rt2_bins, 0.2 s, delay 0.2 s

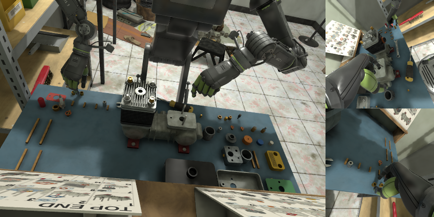R 287 -379 36, 0 0 -100, 96 -29 0, 13, tips 15 27 124, 15 67 125, 6 44 74, -10 41 66, -22 39 60. L 370 72 182, 0 0 -100, -31 95 0, 39, tips 15 -10 124, 15 -84 125, 7 -43 74, -10 -40 66, -21 -39 60. Base. Camera 892 -154 662, -66 13 -74, -1 98 18

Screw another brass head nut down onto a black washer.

0 127 128 122 128 128 128 222 128 128 128 128 128 128 128 128 128 128 128 128 128 128 128 128 128 128 128 128 128 151 128 128 128 128 128 128 128 128 128 128 128 128 128 128 128 128 128 128
